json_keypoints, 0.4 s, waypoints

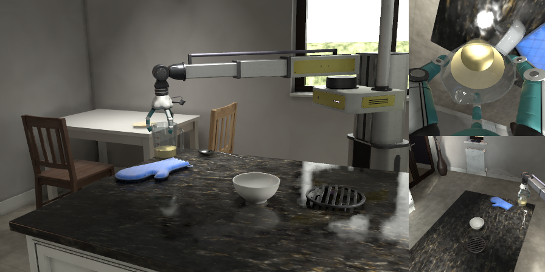R 917 -63 128, 0 -1 -100, 70 71 0, 109, tips 0 -63 147, 56 34 147, -51 29 147. Camera 1269 1739 509, -28 -93 -23, -96 29 -3
{"arm": {"points": [917.2, -62.8, 248.3, 871.9, -109.3, 128.5, 962.8, -17.5, 128.1], "thumb": [0.0, -63.4, 147.2], "index": [56.5, 33.5, 147.0], "middle": [-50.8, 29.4, 146.9]}}

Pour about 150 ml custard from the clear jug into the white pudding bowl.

{"arm": {"points": [917.1, -62.6, 248.5, 876.9, -104.0, 128.8, 957.3, -22.9, 128.3], "thumb": [0.0, -37.5, 146.3], "index": [17.7, 10.4, 142.1], "middle": [-15.6, 9.2, 139.9]}}
